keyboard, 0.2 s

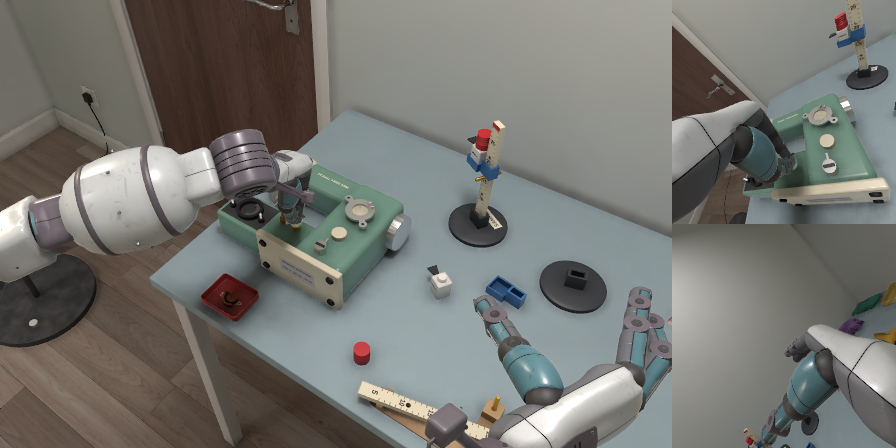R 209 481 337, 12 15 98, 99 -13 -10, 119, tips 21 -14 152, 30 130 154, 6 130 155. L -95 771 770, -2 100 8, -31 7 -95, 0, tips 22 -46 153, 25 -66 155, 9 -56 78. Base. Camera 931, -2 72 69, 100 2 0

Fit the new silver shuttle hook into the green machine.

L> a24 w21 q7
